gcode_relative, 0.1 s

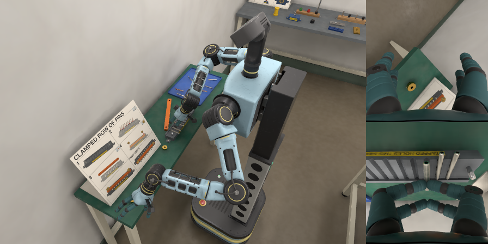R 401 45 57, 45 3 -89, -8 100 0, 0, tips 19 -7 109, 19 7 109, -19 6 108, -19 -6 108. L 241 600 83, 23 50 -84, 50 68 54, 112, tips 19 66 131, 19 -66 131, -19 -66 131, -19 66 131. Base. Camera -191 911 1134, 37 -59 -72, -85 -53 1

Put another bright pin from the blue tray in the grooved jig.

T1 G91 G1 X0.2 Y-0.2 Z-8.8
